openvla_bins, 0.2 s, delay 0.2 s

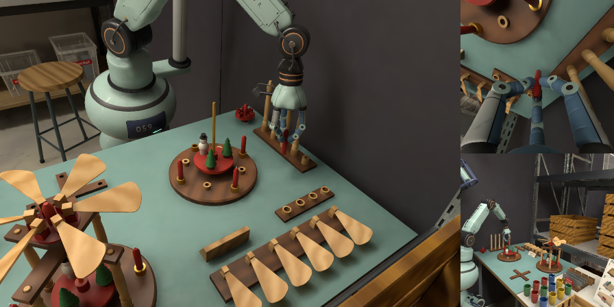R 153 -47 894, 0 89 46, 82 -26 51, 9, tips 0 -12 146, 11 6 147, -11 6 146. Base. Camera 1432, 4 -78 -62

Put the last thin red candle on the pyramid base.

88 112 147 129 128 128 0 128 128 128 128 128 128 128 128 128 128 128 128
